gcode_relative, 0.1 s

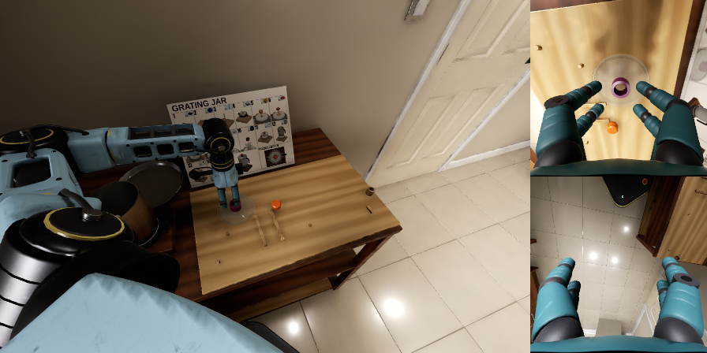R 366 -298 491, 0 0 -100, 48 88 0, 112, tips 19 -66 131, 19 66 131, -19 66 131, -19 -66 131. L 380 341 103, -2 -2 -100, 70 71 -2, 44, tips 19 31 131, 19 -30 131, -19 -30 131, -19 30 131. Base. Head 33 49. Camera 119 43 628, 55 36 -75, 54 -84 0

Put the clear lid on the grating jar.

T1 G91 G1 X-0.1 Y-0.3 Z0.0
T2 G91 G1 X0.2 Y0.1 Z-0.4 A0.0 B0.0 C0.0 S46.6
